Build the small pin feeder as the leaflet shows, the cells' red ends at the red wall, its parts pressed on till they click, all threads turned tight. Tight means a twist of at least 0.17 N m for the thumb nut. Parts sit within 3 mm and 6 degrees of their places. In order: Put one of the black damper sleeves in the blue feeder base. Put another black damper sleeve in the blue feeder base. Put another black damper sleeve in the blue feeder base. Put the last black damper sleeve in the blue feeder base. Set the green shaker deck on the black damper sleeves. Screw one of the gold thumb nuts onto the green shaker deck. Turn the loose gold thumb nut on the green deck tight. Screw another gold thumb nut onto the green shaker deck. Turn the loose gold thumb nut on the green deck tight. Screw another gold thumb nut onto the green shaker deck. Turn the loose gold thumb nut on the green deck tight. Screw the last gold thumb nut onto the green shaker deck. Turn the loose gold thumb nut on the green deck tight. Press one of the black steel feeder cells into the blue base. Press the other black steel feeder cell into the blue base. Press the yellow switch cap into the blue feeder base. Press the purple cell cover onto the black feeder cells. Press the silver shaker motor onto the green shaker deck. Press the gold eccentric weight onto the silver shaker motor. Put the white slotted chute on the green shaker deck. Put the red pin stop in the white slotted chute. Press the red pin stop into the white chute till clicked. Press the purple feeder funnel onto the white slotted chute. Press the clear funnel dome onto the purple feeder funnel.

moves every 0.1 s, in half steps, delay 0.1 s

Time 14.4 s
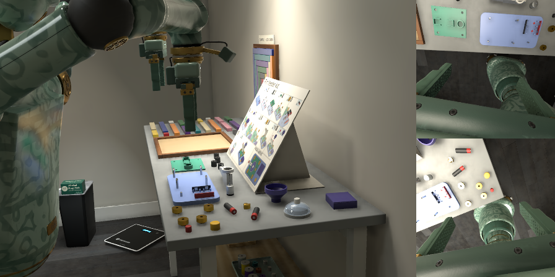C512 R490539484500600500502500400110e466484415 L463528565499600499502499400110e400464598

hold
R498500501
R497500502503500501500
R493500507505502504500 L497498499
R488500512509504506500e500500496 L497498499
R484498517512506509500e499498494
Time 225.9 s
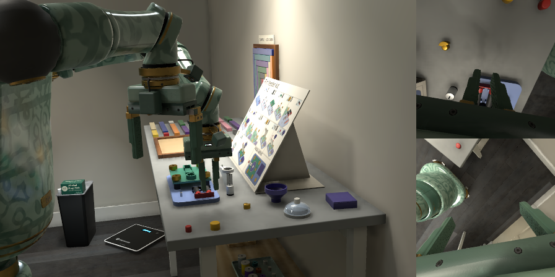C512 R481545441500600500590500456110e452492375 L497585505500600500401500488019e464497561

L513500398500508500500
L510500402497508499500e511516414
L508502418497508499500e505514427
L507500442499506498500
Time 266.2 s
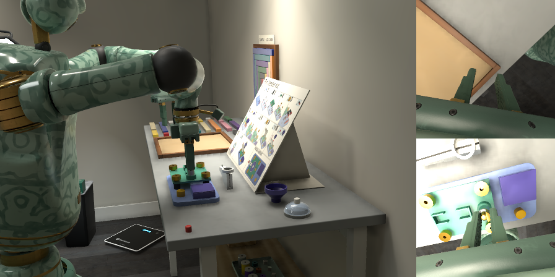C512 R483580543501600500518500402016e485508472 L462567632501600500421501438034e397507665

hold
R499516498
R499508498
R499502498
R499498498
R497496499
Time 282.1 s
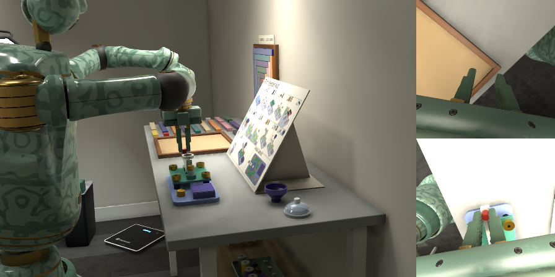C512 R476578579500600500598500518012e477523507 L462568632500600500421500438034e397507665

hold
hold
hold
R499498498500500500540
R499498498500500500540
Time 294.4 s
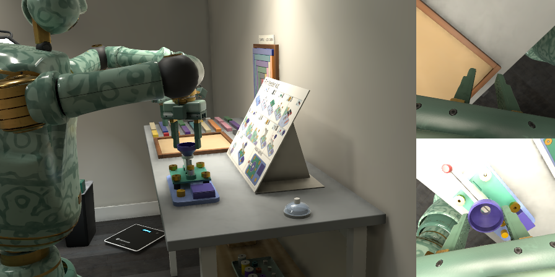C512 R481569556500600500594500466054e484513484 L462567632500600500421501438034e397507665

R499498498500500500518
hold
hold
hold
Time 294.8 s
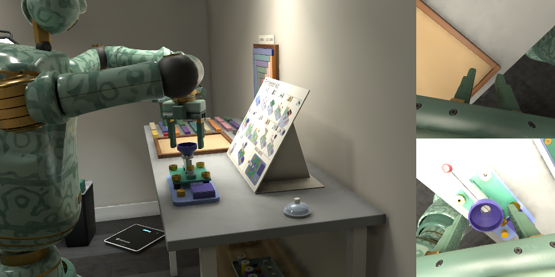C512 R481569556500600500594500466072e484513483 L462567632500600500421501438034e397507665

R500498500
R497482499
R501464497
R519454481
R541458463
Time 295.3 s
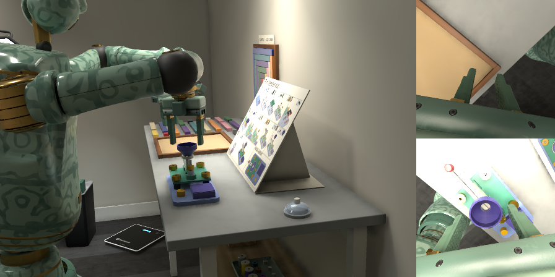C512 R481564556500600500594500467072e484508482 L462567632500600500421500438034e397507665

R561484446
R571512436
R575524431
R575524431
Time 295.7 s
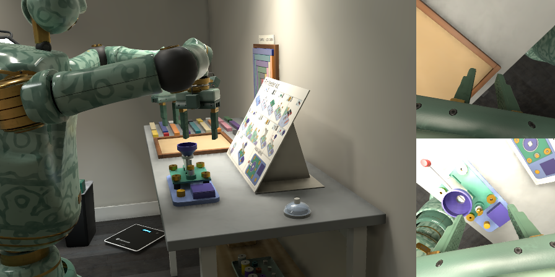C512 R495562543500600500594500467072e485511470 L462568632500600500421500438034e397507665

R575524431e502534454
R576524432e500536458
R576524432500500500500
R575524431
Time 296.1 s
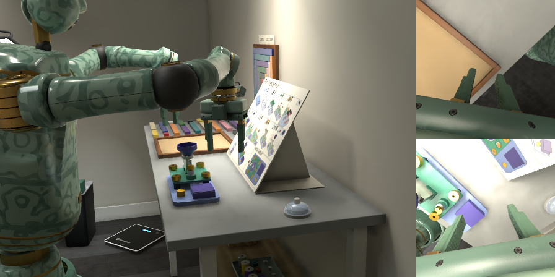C512 R512567528500600500594500466072e485518460 L462568632500600500421501438034e397507665

R575522431
R574524433
R576524432
R576524432
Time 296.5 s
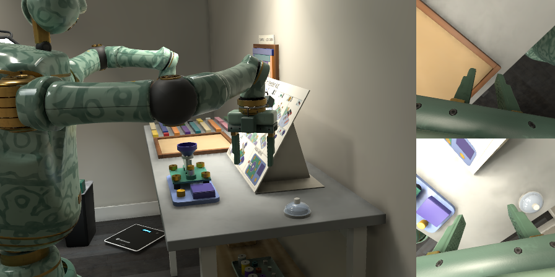C512 R528573513499600500594501467072e484523455 L462567632500600500421501438034e397507665

R572522437
R566518443499500498500
R550514455
R533510470
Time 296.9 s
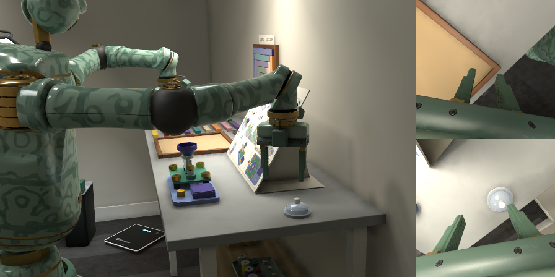C512 R544578499499600500594501467072e485526458 L462567632500600500421501438034e397507665

R518502487
hold
hold
hold
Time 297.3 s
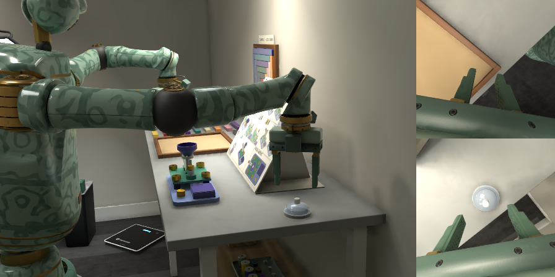C512 R547579497500600500594500467072e485526459 L462567632500600500421501438034e397507665

R498498501500500500460
hold
hold
hold
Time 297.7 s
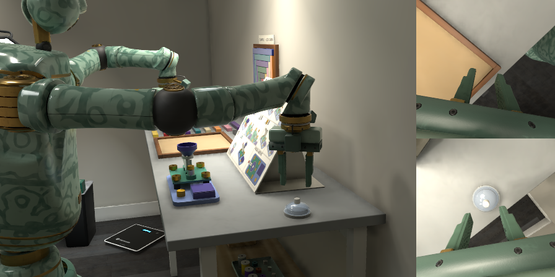C512 R547579497500600500594500467032e485526459 L462568632500600500421500438034e397507665

R500502500
R501510502
R503520505
R505532504
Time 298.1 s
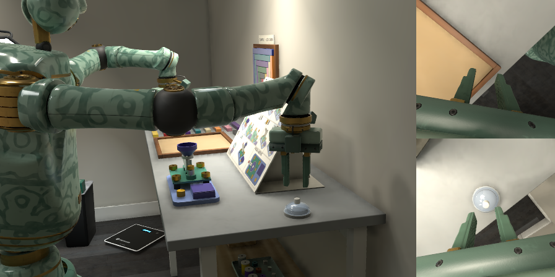C512 R547580497500600500594500467032e485528461 L462567632500600500421500438034e397507665

R501540502
R500536500
R499526498
hold
